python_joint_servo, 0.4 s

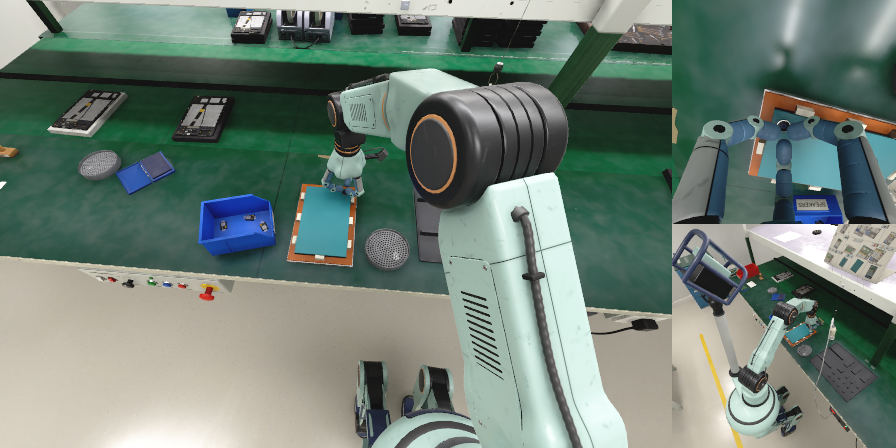R joints -23 40 75 -5 55 -140, 535 232 40, 0 0 -100, -97 26 0, 10, tips 0 -13 132, 11 6 133, -12 7 133. Torso joints 160. Base. Head 5 58. Camera 50 216 636, 53 5 -85, 9 -100 0
arm.servo_j([-0.397, 0.692, 1.305, -0.091, 0.962, -2.437])
arm.gripper.move(0.010)
arm.move_thumb(0.000, -0.013, 0.132)
arm.move_index(0.011, 0.006, 0.133)
arm.move_middle(-0.012, 0.007, 0.133)
torso.move(0.160)
base.move(0.000, 0.000, 0.000)
head.move(0.086, 1.012)

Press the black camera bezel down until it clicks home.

arm.servo_j([-0.395, 0.707, 1.309, -0.091, 0.942, -2.437])
arm.gripper.move(0.000)
arm.move_thumb(0.000, -0.006, 0.133)
arm.move_index(0.004, 0.002, 0.133)
arm.move_middle(-0.006, 0.003, 0.133)
